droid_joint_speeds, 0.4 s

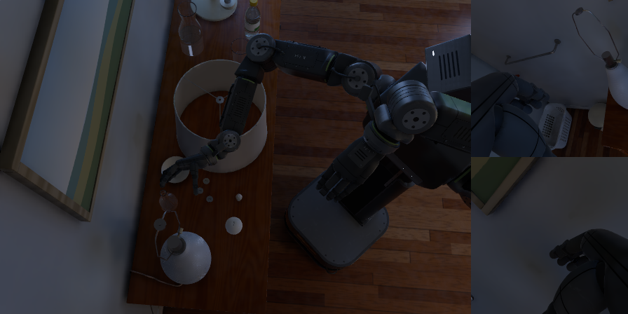R joints 48 69 -68 102 144 36 18, 634 -343 390, 82 57 -6, 57 -82 5, 81, tips 13 -11 103, 18 89 104, 3 90 105, -11 90 102, -24 88 86. L joints 169 1 -123 72 -39 81 -127, 409 -45 761, 0 0 -100, -100 0 0, 81, tips 13 10 103, 18 -89 104, 3 -89 105, -11 -90 102, -24 -88 86. Torso joints 945. Camera 743 23 1554, -24 -27 -93, -76 65 1

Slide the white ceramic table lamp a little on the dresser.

[0.11, -0.19, -0.25, 0.04, -0.01, 0.35, 0.07, 0.00, 0.000, 0.000, 0.000, 0.000, 0.000, 0.000, 0.000, 0.000, 0.000, 0.000, 0.000, 0.000, 0.000, 0.000, 0.000, 0.00, -0.01, 0.00, -0.02, 0.00, 0.01, 0.00, 0.00, 0.000, 0.000, 0.000, 0.000, 0.000, 0.000, 0.000, 0.000, 0.000, 0.000, 0.000, 0.000, 0.000, 0.000, 0.000, -0.002]
